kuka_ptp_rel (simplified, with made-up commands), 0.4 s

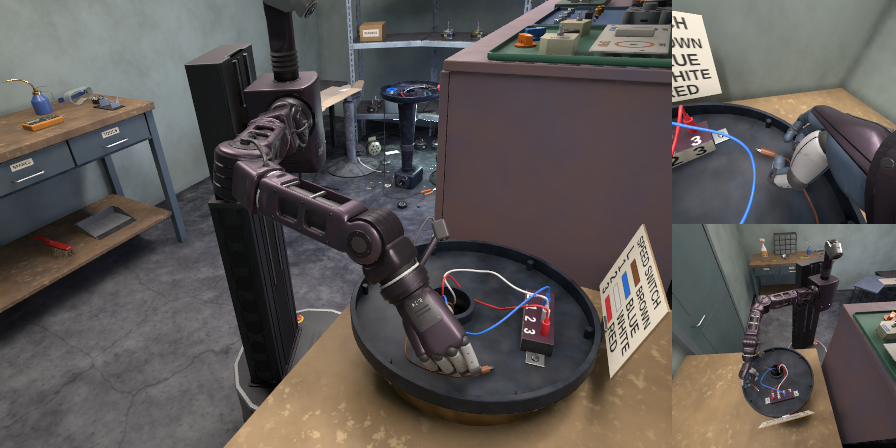R joints 14 99 -26 66 -88 38 -122, 426 -675 111, 45 17 -88, 34 -94 -1, 12, tips 14 22 91, 14 56 91, 5 36 62, -8 34 56, -18 33 50. Torso joints 618. Base. Camera 351 -1117 575, -16 85 -51, 99 14 -7

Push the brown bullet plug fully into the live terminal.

PTP_REL {A1 0.36, A2 -1.86, A3 0.29, A4 -1.68, A5 1.23, A6 -0.87, A7 -3.43}
GRIP(9.5)
SET_thumb({thumb_x 0.0, thumb_y 1.3, thumb_z -0.5})
SET_index({index_x 0.2, index_y 0.1, index_z 0.7})
